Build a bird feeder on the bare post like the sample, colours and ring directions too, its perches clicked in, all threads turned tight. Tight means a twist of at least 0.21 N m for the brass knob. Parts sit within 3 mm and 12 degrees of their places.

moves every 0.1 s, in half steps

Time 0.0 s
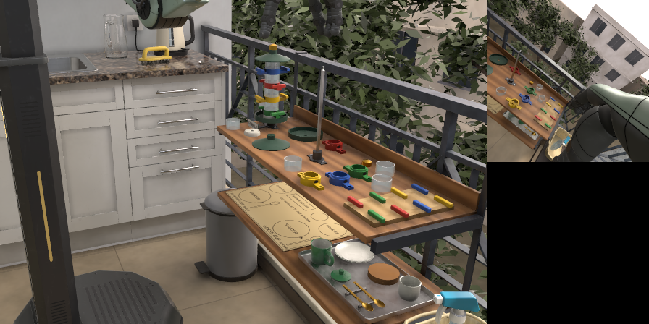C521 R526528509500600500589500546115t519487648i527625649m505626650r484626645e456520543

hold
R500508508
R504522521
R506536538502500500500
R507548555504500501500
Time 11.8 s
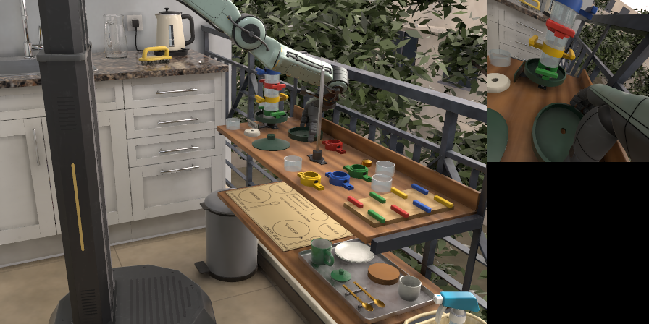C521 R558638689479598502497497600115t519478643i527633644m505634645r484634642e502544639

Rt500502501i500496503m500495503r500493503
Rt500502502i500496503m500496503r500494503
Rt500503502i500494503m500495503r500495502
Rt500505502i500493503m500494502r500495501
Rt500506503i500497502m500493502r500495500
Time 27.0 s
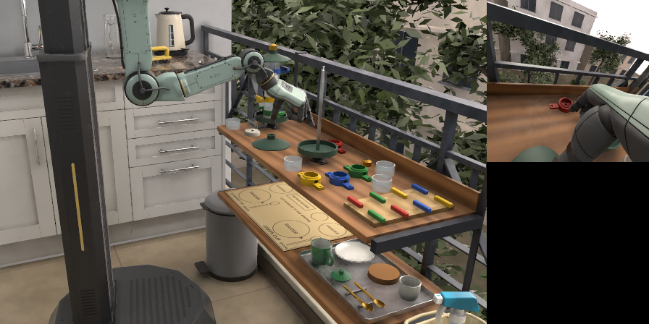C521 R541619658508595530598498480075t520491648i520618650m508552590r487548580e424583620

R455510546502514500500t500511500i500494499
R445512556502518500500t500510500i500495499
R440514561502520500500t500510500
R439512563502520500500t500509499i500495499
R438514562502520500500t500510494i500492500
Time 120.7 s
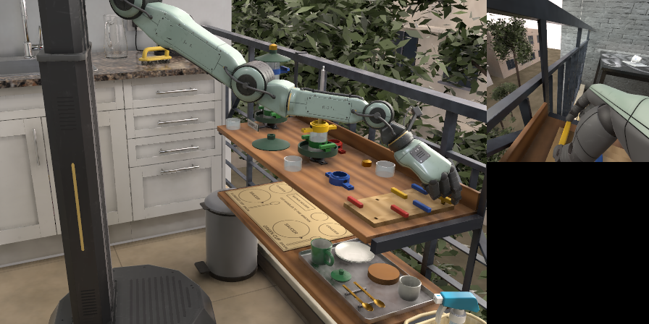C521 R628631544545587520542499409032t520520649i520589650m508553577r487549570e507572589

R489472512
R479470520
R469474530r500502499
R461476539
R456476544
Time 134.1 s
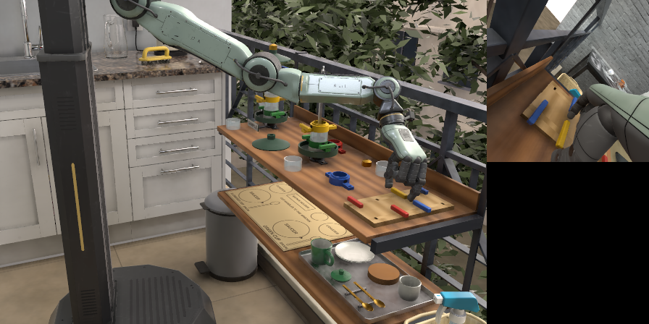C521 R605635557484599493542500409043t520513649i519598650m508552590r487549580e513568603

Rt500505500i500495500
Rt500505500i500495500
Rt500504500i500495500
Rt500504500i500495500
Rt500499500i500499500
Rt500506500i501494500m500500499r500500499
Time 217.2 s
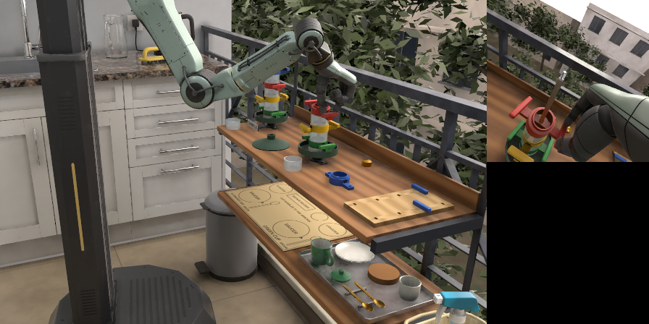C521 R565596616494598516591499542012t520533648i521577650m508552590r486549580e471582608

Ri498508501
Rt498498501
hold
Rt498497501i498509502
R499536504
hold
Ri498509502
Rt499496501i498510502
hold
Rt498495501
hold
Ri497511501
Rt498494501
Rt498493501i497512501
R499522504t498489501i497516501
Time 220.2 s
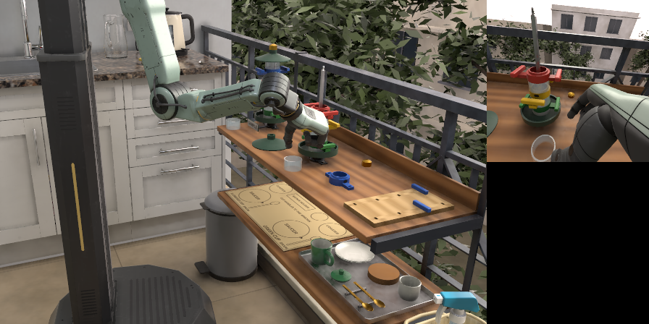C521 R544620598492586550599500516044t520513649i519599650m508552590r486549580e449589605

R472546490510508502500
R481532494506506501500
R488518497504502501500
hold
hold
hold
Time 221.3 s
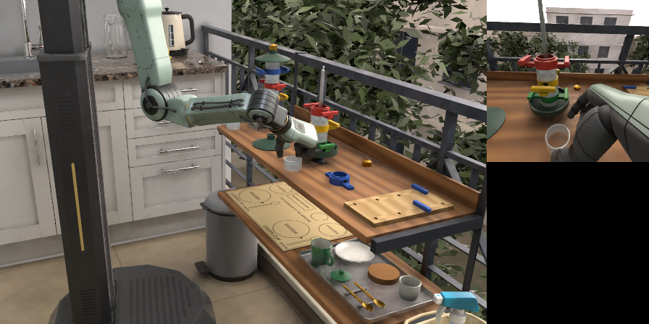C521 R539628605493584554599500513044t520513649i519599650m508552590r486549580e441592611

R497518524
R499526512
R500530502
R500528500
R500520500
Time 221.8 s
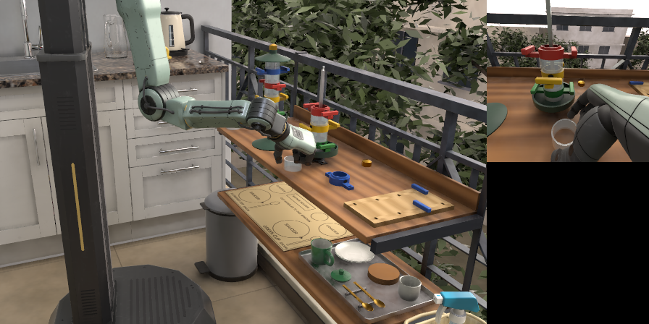C521 R539635609493584554599500513044t520513649i519599650m508552590r486549580e439592612

R500512500
hold
hold
hold
Rt500503500i500496500
Rt500505500i500494500
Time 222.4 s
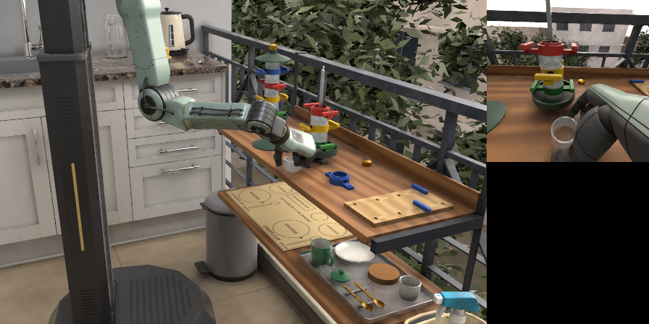C521 R539636609493584554599500513043t520513649i520599650m508552590r486549580e439592612

hold
Rt500504500i500495500
Rt500504500i500495500
Rt500504500i500495500
Rt500504500i500496500
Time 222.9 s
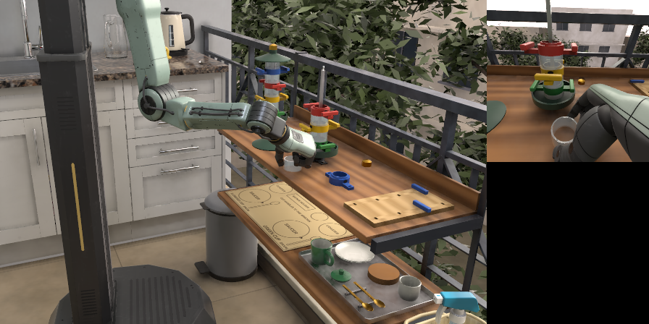C521 R539636609493584554599500513033t519520649i519591650m508552590r486549580e439592612

Rr500500499
Rt500510499i501490499m500500497r500500497
Rt501516497i502484497m500499496r500500496
Rt501517497i502483497
Rt501519497i502481497m500500496r500500497
Rm500500496r500500497
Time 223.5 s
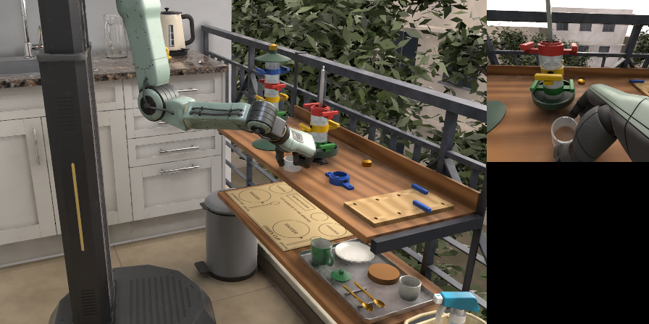C521 R539636609493584554599500513030t519521648i519589650m508552584r486549575e439592612

Rm500500496r500500497
Rm500500496r500501497
R500490500t502519497m500500496r500501497
R498472500
R500452500m500501497r500501497
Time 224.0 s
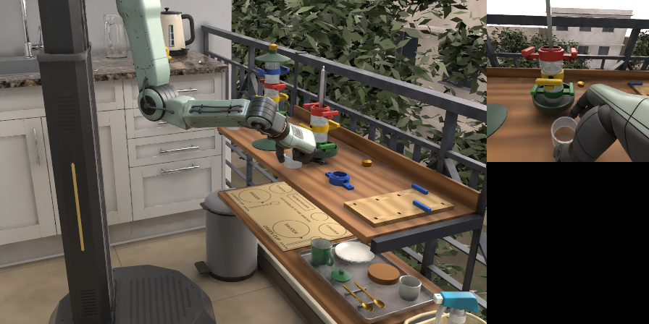C521 R539632608493584554599500513030t519521649i519589650m508552578r486550571e439592612

R500436500500502502500
R504420499500504502500
R509408496500504500500m500502499r500501498
R514400493502506500500
R517400489502506500500
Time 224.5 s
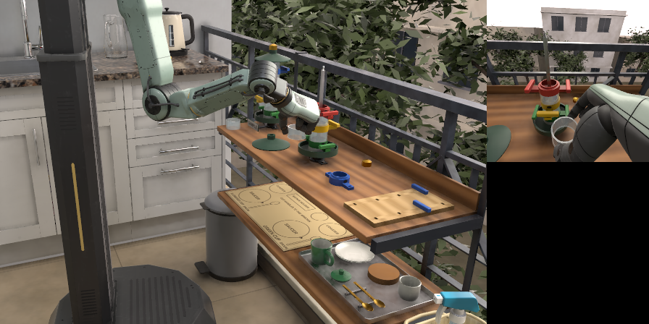C521 R541608607496584554600500508031t519521649i519589650m508554576r486551567e443591610

R521400490500506500500
R526400495500506500500
R529400500502506500500
R532402505502506500500
R534404515500506500500
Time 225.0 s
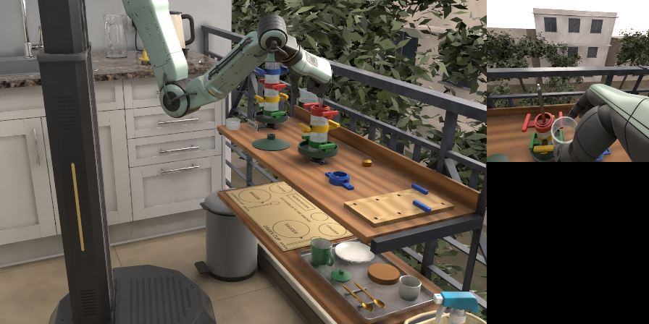C521 R549580607499584554600500502032t519521649i519589650m508554576r486551567e457587603

R535408526500506500500
R535412538500506500500
R532418550500504500500
R529432557502504500500
R522450558502504500500
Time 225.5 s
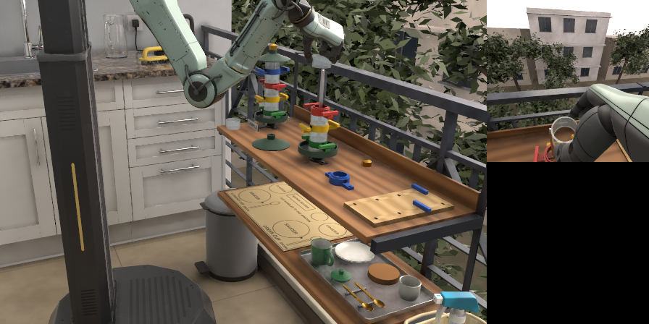C521 R558558620501584554600501497032t519521649i519589650m508554576r486551567e474579603

R515468552
R511486543500502498500
R506508528
R501530513
R501550504
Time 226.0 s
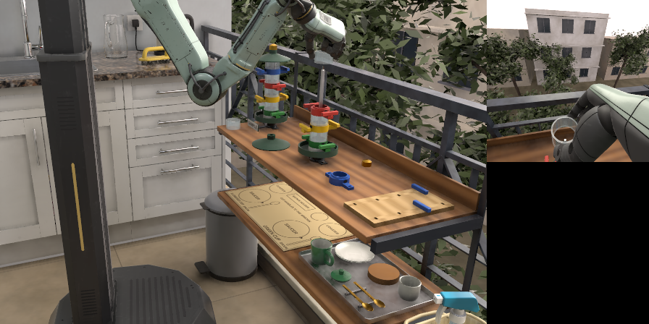C521 R560560628503584554600500495032t519521649i519589650m508554576r486551567e475579607

R500566500
R500578500
R498586500
R498584500
R500574500
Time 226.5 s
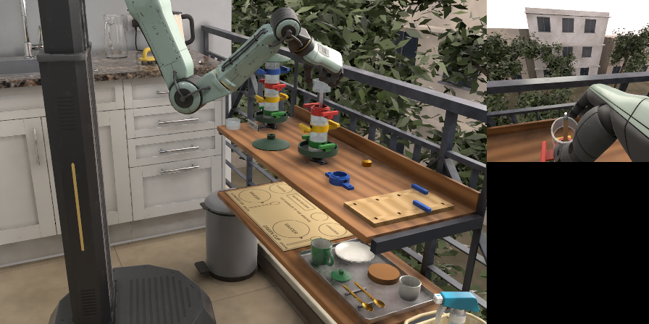C521 R560580628502584555600500496032t519521649i519589650m508554576r486551567e462586611

R500560500
R500546500
R500526500
R500510500
hold
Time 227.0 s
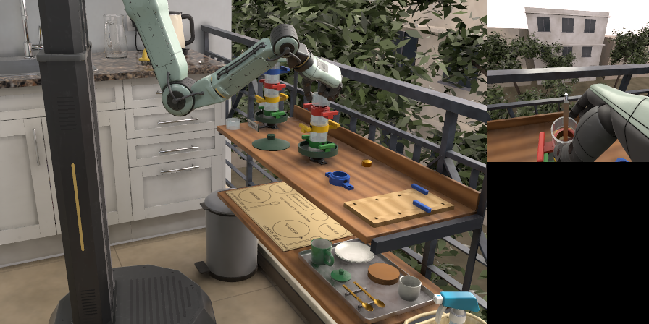C521 R560590628503584555600500495032t519521649i519589650m508554576r486551567e456588612

hold
R500502500
R500506500
R500508500
R500510500
R500510500
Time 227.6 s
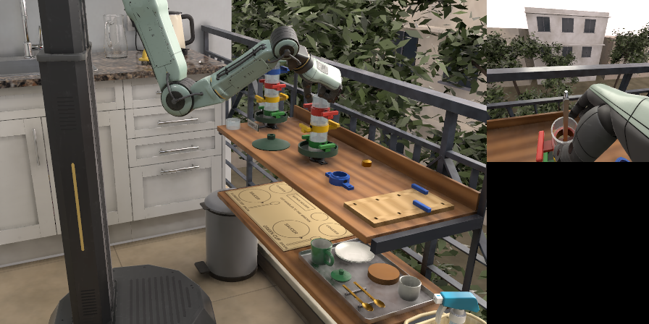C521 R560592628503584554600500495032t519521649i519589650m508554576r486551567e455588613

R500510500
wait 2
Rt501514498i502486497
Rt501505499i501495499
Rt500499500i500501500
hold
Ri500501500
Rt500499500
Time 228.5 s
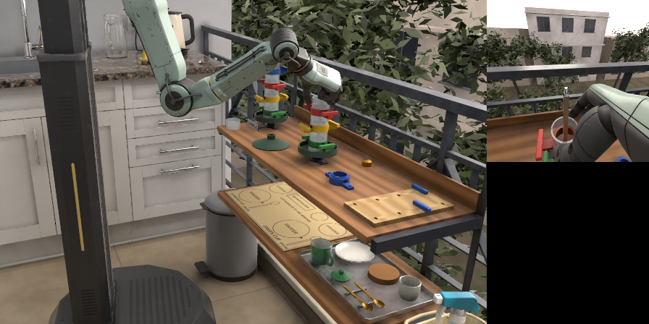C521 R560593628503584554600500495035t519519649i519591650m508554576r486551567e455589613

Rt500497500i500503500
Rt500493500i500508500m500499504r500499504
Rt500495500i500507500m500498508r500497507
Rt500498500i500503500m500498509r500498509
Rm500499508r500499507
Rt500501500m500500505r500500505
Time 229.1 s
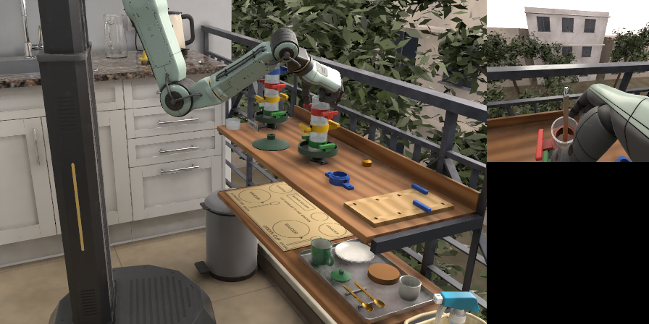C521 R560593628503584554600500495042t519514649i519598650m508552586r486549576e455589613

Rm500500503r500500503
Rm500500502
Rr500500501
R498500498t500499500i500502500
R499494484500498500500
R499490465502496500500
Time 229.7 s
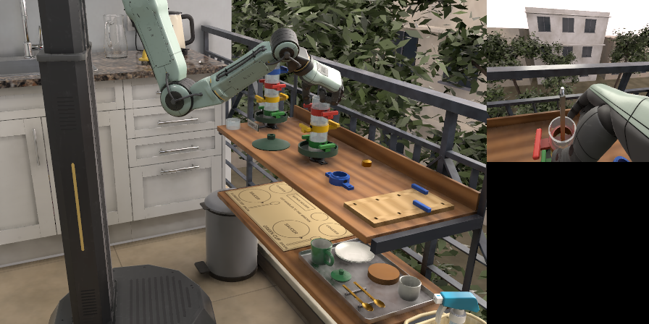C521 R560592625502584555600500496043t519514649i519599650m508552589r486549579e455588612

R503488447502494500500
R506492434502492500500
R510504424504490501500
R515518421504490501500
R515536421504490501500
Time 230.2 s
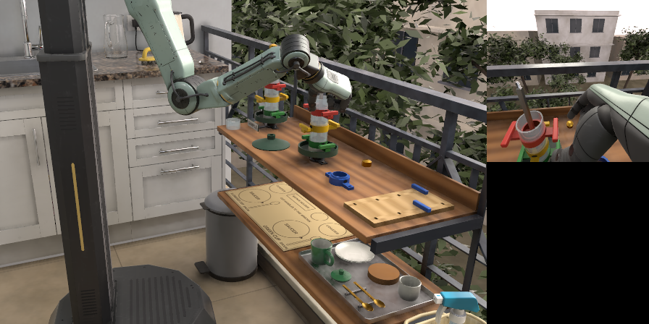C521 R562594606497582557600500505043t519514649i519599650m508552589r486549579e462585603

R514552423504490501500
R516562428502490500500
R515564432502490500500
R512564437502490498500
R511564439502490498500
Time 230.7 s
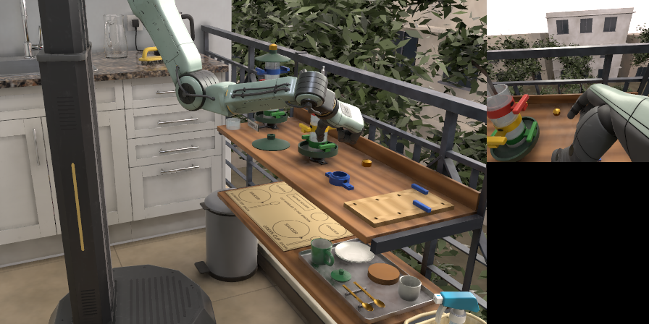C521 R566611587491579560599500516043t519514649i519599650m508552589r486549579e470579592

R510558445502492500500
R511550451500494500500
R510546455500494500500
R508538461500494502500
R508532465500496502500
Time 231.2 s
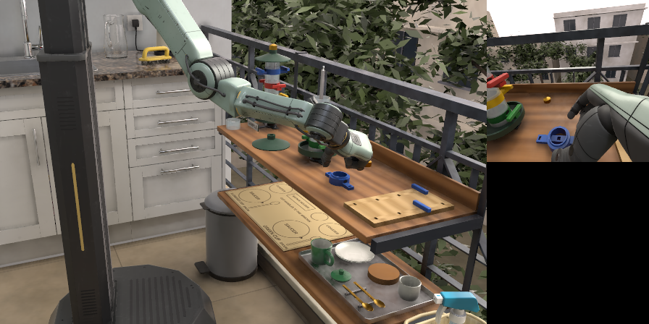C521 R569624575486578561597500523043t519514649i519599650m508552589r486549579e479568580

R507530469500496500500
R505524477500496500500
R503516484
hold
R500500500498500500500
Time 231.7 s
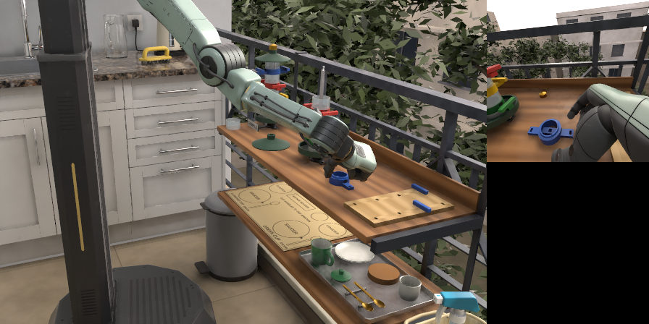C521 R569629570484577561597500525043t519514649i519599650m508552589r486549579e486557573

hold
R500500500
hold
hold
R501502516
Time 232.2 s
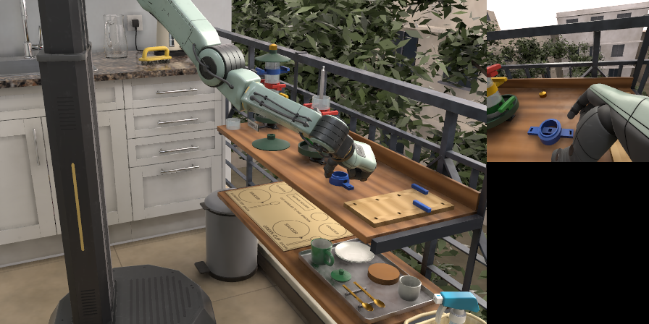C521 R570628570484578561597500525043t519514649i519599650m508552589r486549579e486558573

R501504535
R500508547
R504508550
R501512541
R502514529
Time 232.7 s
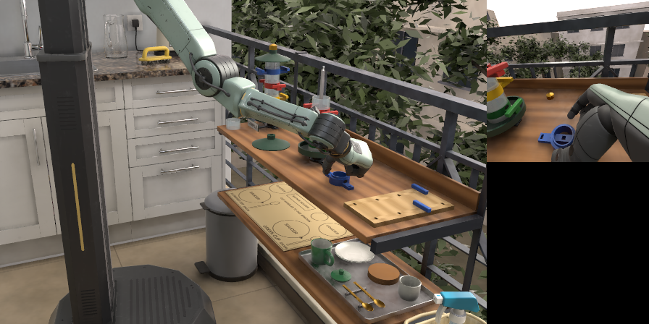C521 R570631582484578561597500525043t519514649i519599650m508552589r486549579e482566581

R501524515
R499530504
R500528500
R500522498
R500510500
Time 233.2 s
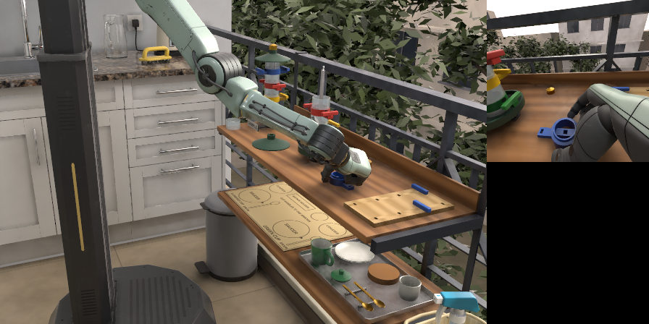C521 R570638583484577561597500525043t519514649i519599650m508552589r486549579e484564581

R500502500
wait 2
Rt500502500i500498500
Rt500505500i500495500
Rt500505500
Rt500505500i500495500
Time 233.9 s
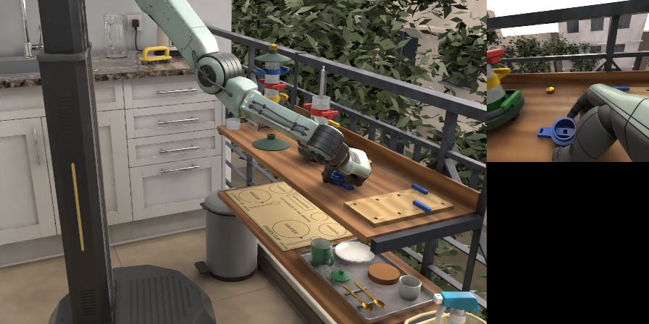C521 R570638583484578561597500525037t519517649i519595650m508552589r486549579e484564581

Rt500504500i500495500
Rt500504500i500495500
Rt501500500i500499500
Rt500507499i501493499m500500499r500500499
Rt501514498i502485498m500500496r500500496
Rt501519497i503481497
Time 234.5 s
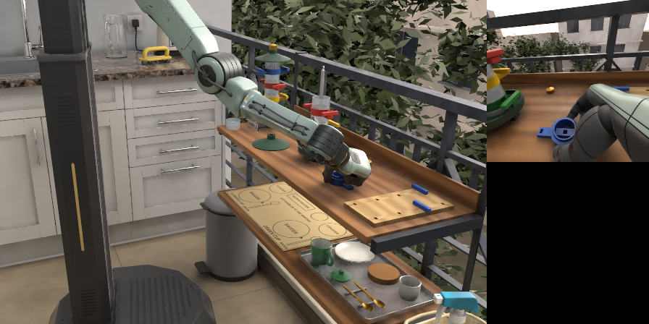C521 R570638583484578561597500525032t519520649i519591650m508552588r486549578e484564581

Rm500500496r500500496
Rt501521496i502480496m500500496r500500497
Rm500500496r500500497
Rm500500496r500501497
hold
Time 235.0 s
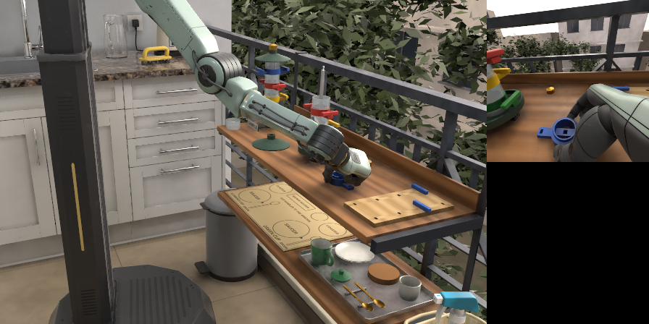C521 R570638583484578561597500525031t519521648i519590650m508552581r486549572e484564581

R500496500t502520497m500500496r500501497
R500480500
R500464500m500501497r500501497
R499456504500506500500
R496454509500512500500
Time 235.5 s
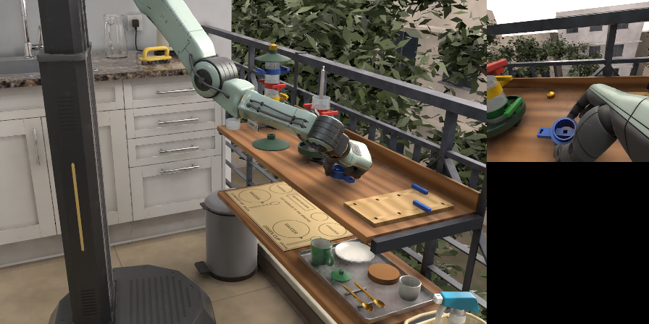C521 R570631583485578561597500523032t519521649i519590650m508553577r486551568e480569583

R495452513500514500500
R494450517502516500500
R494450519502520500500
R492450519502524500500
R491446521502526500500
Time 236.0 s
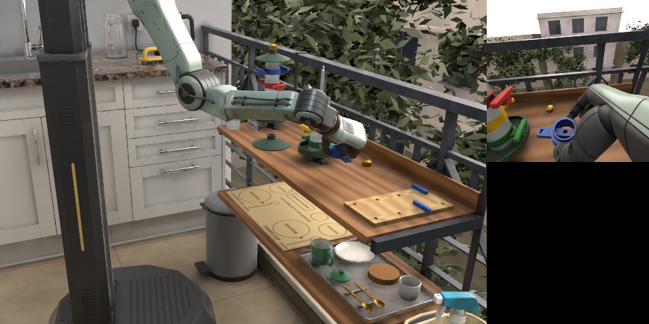C521 R569617587497578562600500505032t519521649i519590650m508553576r486551568e468579592

R491442523500530500500
R491434525500532500500
R488428526502534498500
R488424528502536498500
R486424528500536500500
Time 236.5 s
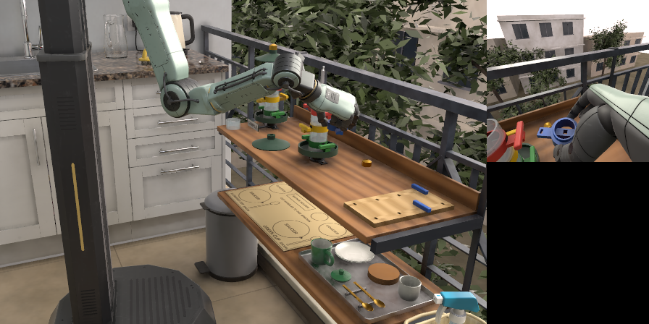C521 R567599594517578560596500473032t519521649i519590650m508553576r486551568e456587603

R485424530500536500500
R487426532502536500500
R489428534502536500500
R488430536500536500500
R487432540500536500500
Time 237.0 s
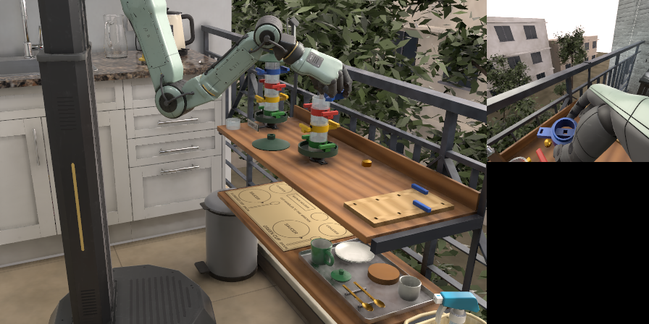C521 R564578602537578550581500441032t519521649i519590650m508553576r486551568e452589611

R486438544500536500500
R488444547500536500500
R489448551502536502500
R491454553502536502500
R492462556500536500500
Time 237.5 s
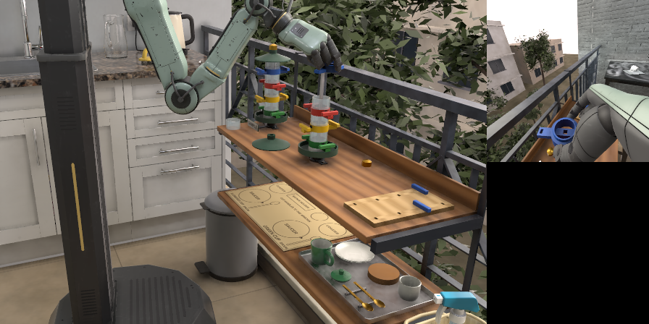C521 R561562614553577534554500416032t519521649i519590650m508553576r486551568e457588620

R492472556500534502500
R493478554500532502500
R494490548500526502500
R495502540500520502500
R498512528500514502500
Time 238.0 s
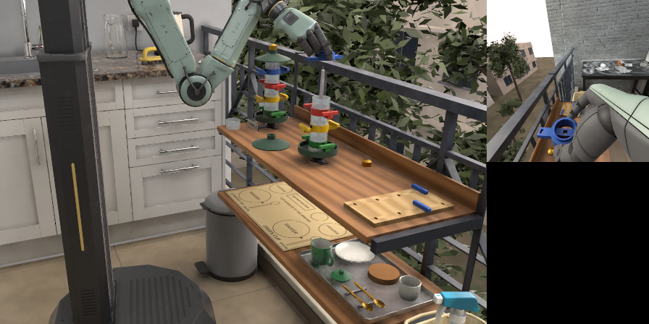C521 R559558627561577518529500404032t519521649i519590650m508553576r486551568e463586631

R499522514500508502500
R501522504
hold
R500502500t500520496m500501499r500501499
hold
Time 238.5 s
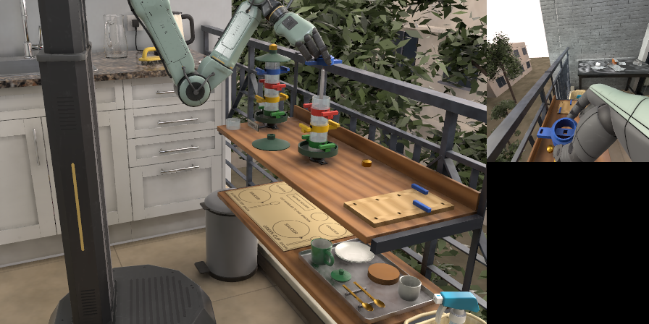C521 R559561629561578516525500403032t519521649i519590650m508553576r486551568e461586632

hold
R498504500
R498506500
R500508500
R500510500
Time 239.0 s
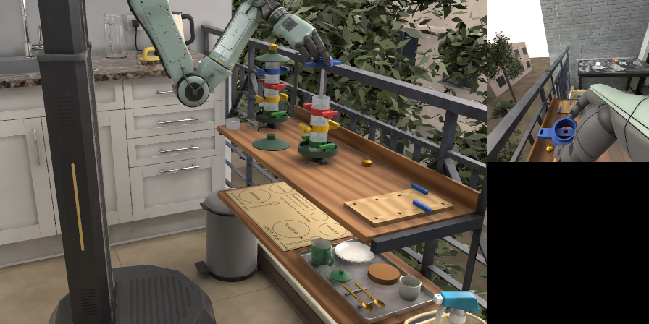C521 R558563629561578516525500403032t518521648i519590650m508554576r486552567e460587632

R500510500
R500508500t503520497
R500504500
hold
hold
